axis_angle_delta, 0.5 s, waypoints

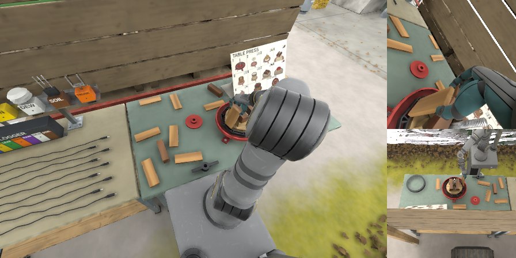R 379 -204 231, 14 -4 -99, 93 34 12, 28, tips 13 12 104, 13 67 105, 5 38 53. Base. Camera 7 134 748, 54 -20 -82, -34 -94 0

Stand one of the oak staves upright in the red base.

position: 0.0 -0.6 -1.6; rotation: 1.00 0.02 0.01 2.7; gripper: 1.4; thumb: 0.1 1.2 -0.2; index: 0.1 -1.1 -0.1; middle: 0.0 0.0 0.0
base: 0.0 0.0 0.0
